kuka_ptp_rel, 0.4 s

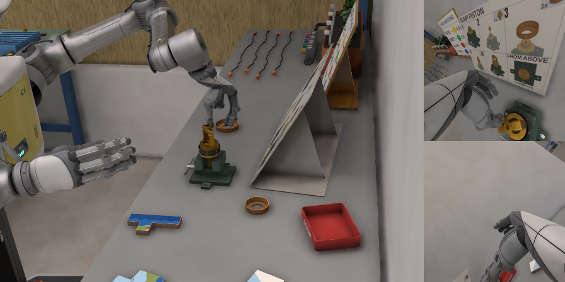R joints 4 42 46 140 -122 55 -93, 475 -354 1123, 74 68 3, 65 -72 27, 104, tips 9 -10 133, 25 112 135, 7 113 135, -11 113 131. L joints 103 43 -84 105 86 -96 126, 642 59 962, -14 -14 -98, -70 -69 20, 43, tips 14 -23 134, 26 -83 135, 7 -83 135, -11 -44 71. Torso joints 565. Base. Camera 754 -1181 1557, -10 88 -46, 99 7 -7

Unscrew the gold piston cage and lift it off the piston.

R: PTP_REL {A1 0.05, A2 0.00, A3 -0.08, A4 -0.03, A5 -0.07, A6 0.01, A7 0.00}
L: PTP_REL {A1 0.86, A2 -2.29, A3 0.87, A4 1.39, A5 1.59, A6 -1.49, A7 4.47}
L: GRIP(47.5)
L: SET_thumb({thumb_x -0.2, thumb_y 2.4, thumb_z -0.2})
